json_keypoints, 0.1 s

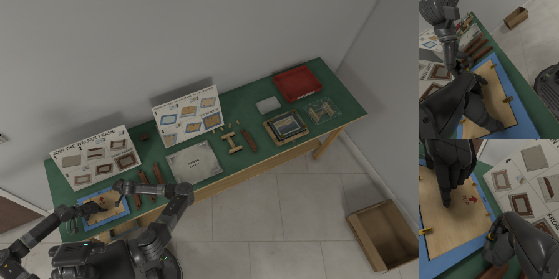R 438 -133 16, 0 -2 -100, 80 60 -1, 10, tips 17 29 106, 17 65 108, 6 43 74, -10 40 66, -21 39 59. L 368 31 25, 1 0 -100, -6 100 0, 69, tips 15 11 122, 15 -103 124, 6 -44 74, -10 -40 66, -21 -39 60. Base. Camera -244 -359 1709, 41 -21 -89, -43 -90 1
{"right": {"points": [438.0, -131.4, 135.9, 425.7, -142.3, 16.1, 449.6, -124.5, 15.7], "thumb": [17.3, 29.4, 106.4], "index": [17.5, 65.3, 107.6], "middle": [6.0, 43.3, 74.3], "ring": [-9.8, 40.0, 65.9], "little": [-21.4, 39.2, 59.3]}, "left": {"points": [367.5, 31.5, 144.8, 365.4, 75.8, 24.7, 371.0, -13.2, 24.8], "thumb": [15.4, 11.1, 122.4], "index": [15.0, -102.5, 124.4], "middle": [6.1, -43.5, 74.4], "ring": [-9.9, -40.0, 66.4], "little": [-21.3, -38.6, 59.7]}, "base": [0.0, 0.0, 0.000]}

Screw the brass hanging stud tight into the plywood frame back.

{"right": {"points": [437.9, -130.6, 133.7, 429.6, -144.3, 13.9, 445.8, -119.1, 13.6], "thumb": [17.4, 28.7, 106.4], "index": [17.5, 65.2, 107.5], "middle": [6.1, 43.9, 76.5], "ring": [-9.9, 40.2, 65.6], "little": [-21.2, 39.2, 59.3]}, "left": {"points": [367.6, 32.8, 130.2, 364.2, 73.1, 11.3, 369.8, -0.9, 9.2], "thumb": [18.6, 8.5, 122.9], "index": [14.5, -90.9, 126.5], "middle": [6.6, -43.8, 74.5], "ring": [-10.1, -40.2, 66.5], "little": [-20.9, -38.5, 59.7]}, "base": [-0.1, 0.0, 0.000]}
